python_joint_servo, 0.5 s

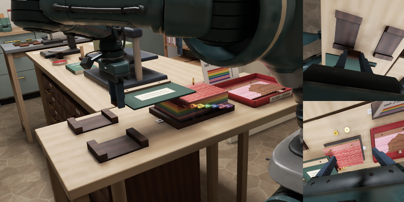R joints 103 39 -103 92 -81 85 62, 502 -186 208, 2 -1 -100, -18 -98 0, 110. L joints 98 41 -110 101 -87 74 -40, 463 182 121, -1 1 -100, 99 -15 -1, 35. Torso joints 449. Base. Camera -252 615 423, 74 -58 -35, -64 -77 -8
right.servo_j([1.805, 0.676, -1.798, 1.608, -1.407, 1.482, 1.082])
right.gripper.move(0.110)
left.servo_j([1.709, 0.707, -1.927, 1.756, -1.512, 1.299, -0.697])
left.gripper.move(0.035)
torso.move(0.449)
base.move(0.000, 0.000, 0.000)

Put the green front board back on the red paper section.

right.servo_j([1.805, 0.677, -1.798, 1.609, -1.407, 1.482, 1.082])
left.servo_j([1.683, 0.539, -1.883, 1.694, -1.495, 1.304, -0.597])
left.gripper.move(0.000)
